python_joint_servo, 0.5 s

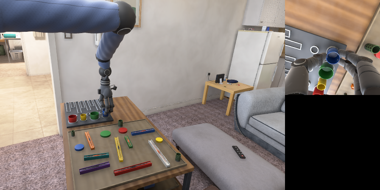R joints 94 27 -121 86 -61 6 -99, 831 -175 70, -1 0 -100, -37 -93 0, 31, tips 0 -28 176, 15 26 178, -15 26 178. Torso joints 797. Base. Camera -41 -923 616, 82 45 -35, 49 -87 5
arm.servo_j([1.637, 0.468, -2.119, 1.502, -1.060, 0.099, -1.721])
arm.gripper.move(0.031)
arm.move_thumb(0.000, -0.028, 0.176)
arm.move_index(0.015, 0.026, 0.178)
arm.move_middle(-0.015, 0.026, 0.178)
torso.move(0.797)
base.move(0.000, 0.000, 0.000)

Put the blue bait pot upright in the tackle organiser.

arm.servo_j([1.618, 0.457, -2.123, 1.485, -1.054, 0.096, -1.726])
arm.gripper.move(0.016)
arm.move_thumb(0.000, -0.017, 0.173)
arm.move_index(0.015, 0.018, 0.176)
arm.move_middle(-0.015, 0.017, 0.176)
